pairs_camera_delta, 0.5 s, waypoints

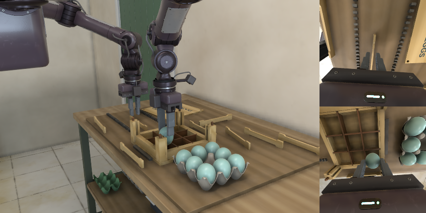R 19 69 898, 4 96 28, 49 23 -84, 41. L -102 23 1202, 4 96 28, 88 -16 45, 16. Base. Camera 416, -3 -96 -28

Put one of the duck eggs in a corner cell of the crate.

R: position x=-1 y=+12 z=+5 rotation rx=-1.5 ry=+0.3 rz=-0.6 grip=-9 | L: position x=+0 y=+0 z=+0 rotation rx=+0.1 ry=+0.0 rz=+0.2 | base forward=+1 left=+0 turn_left=+0.0
